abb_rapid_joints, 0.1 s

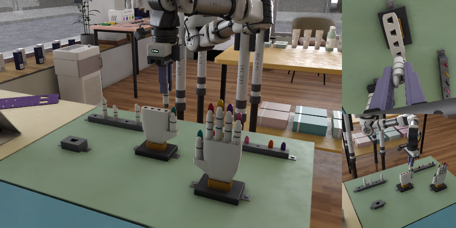R joints -59 109 83 86 72 98 57, 771 129 202, -1 1 -100, -100 -7 0, 15. Torso joints 565. Base. Camera 1477 521 459, -82 -44 -38, -47 88 -1
MoveAbsJ [-58.8,108.6,83.0,85.7,72.0,98.4,56.8], vmax, fine, tool0;
g_MoveTo 15.1;
Set_torso [565.4];
Set_base [0.0,0.0,0.0];

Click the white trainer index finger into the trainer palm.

MoveAbsJ [-58.8,108.4,83.1,85.8,72.1,98.2,56.7], vmax, fine, tool0;
g_MoveTo 0.0;
Set_base [-0.1,0.1,0.0];
